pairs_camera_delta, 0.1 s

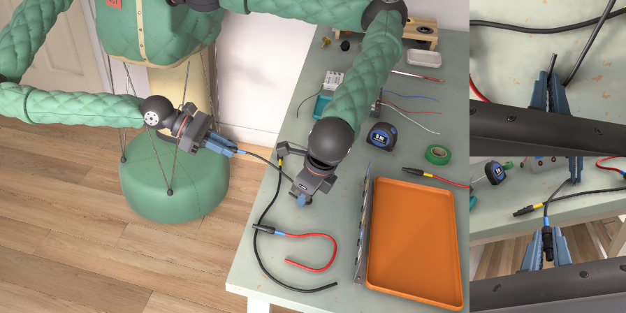R -11 -18 1070, 89 45 5, -29 66 -69, 14. L 160 100 981, -14 64 75, 59 -55 58, 5. Camera 761, -1 -73 -69

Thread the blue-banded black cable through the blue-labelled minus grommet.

R: position x=+1 y=+3 z=+3 grip=-14 | L: position x=+4 y=-10 z=-10 rotation rx=-0.6 ry=-8.5 rz=-8.7 grip=-5
